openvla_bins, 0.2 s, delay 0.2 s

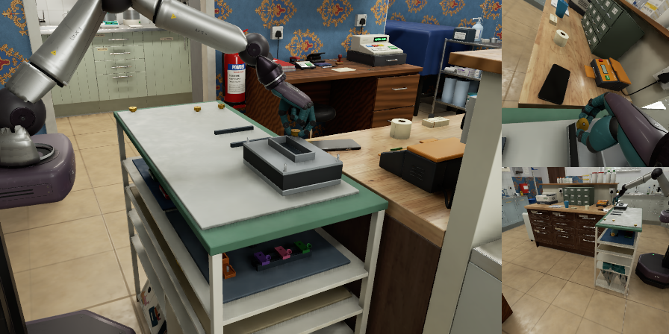R 116 -95 1121, -2 91 41, 99 7 -9, 16, tips 16 32 123, 24 64 125, 6 63 124, -10 41 57, -22 41 52. Base. Camera 1294, 2 -92 -40

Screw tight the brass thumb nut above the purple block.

128 128 128 127 196 157 4 129 129 127 128 127 128 128 127 128 128 129 127 128 128 128 128 128 128
